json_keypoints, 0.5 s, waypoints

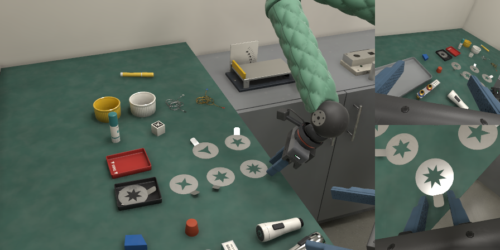R 615 -103 24, 50 -24 -84, -43 -91 0, 34. L 671 307 272, 73 -61 -30, -62 -78 8, 110. Camera 933 740 781, -9 -81 -58, -99 12 -1
{"right": {"points": [555.5, -74.8, 124.5, 626.5, -78.8, 24.2, 603.6, -127.5, 24.3]}, "left": {"points": [583.3, 380.2, 308.1, 630.6, 256.0, 277.0, 711.4, 357.4, 266.8]}}

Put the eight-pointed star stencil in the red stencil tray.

{"right": {"points": [555.0, -74.9, 118.7, 621.6, -88.3, 18.4, 607.7, -118.0, 18.4]}, "left": {"points": [583.1, 380.1, 308.4, 630.4, 255.9, 277.2, 711.2, 357.3, 267.2]}}
